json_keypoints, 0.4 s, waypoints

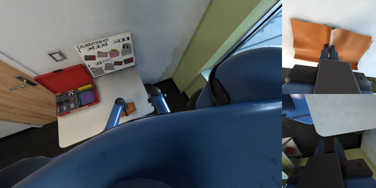R 310 -221 105, 0 0 -100, 100 0 0, 28. L 371 34 14, 0 0 -100, -2 -100 0, 8. Base. Head -22 66. Camera 85 -23 942, 38 -15 -91, -37 -93 0
{"right": {"points": [310.1, -221.3, 224.7, 285.9, -221.5, 104.7, 333.7, -221.5, 104.6]}, "left": {"points": [370.9, 34.6, 134.1, 370.9, 20.2, 14.1, 371.5, 48.4, 14.0]}, "base": [0.0, 0.0, 0.000], "head": [-0.384, 1.152]}

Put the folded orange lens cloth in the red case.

{"right": {"points": [309.9, -221.6, 224.5, 286.2, -221.7, 104.5, 333.9, -221.1, 104.6]}, "left": {"points": [371.1, 34.6, 131.8, 370.5, 22.3, 11.7, 371.0, 47.5, 11.8]}, "base": [0.0, -0.3, 0.000]}
